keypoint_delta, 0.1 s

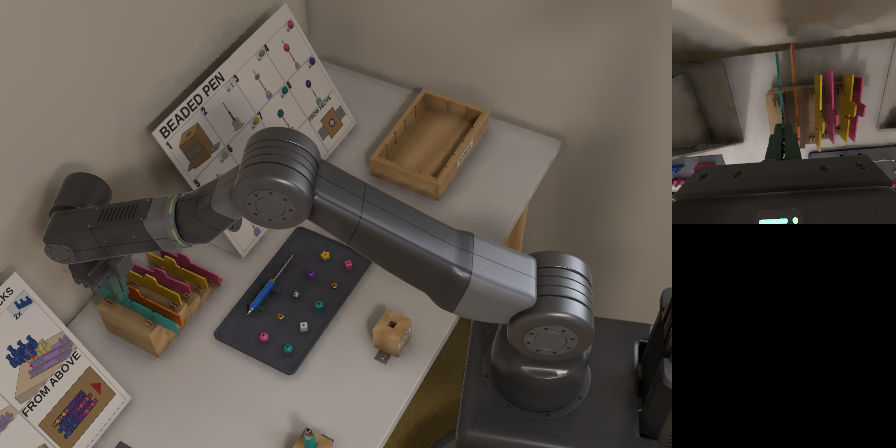R -442 1189 883, 0 100 0, 52 0 85, 2. Base. Camera 2069, -5 76 65, 100 6 0

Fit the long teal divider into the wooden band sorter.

R502475500502500506497500498 B500500500
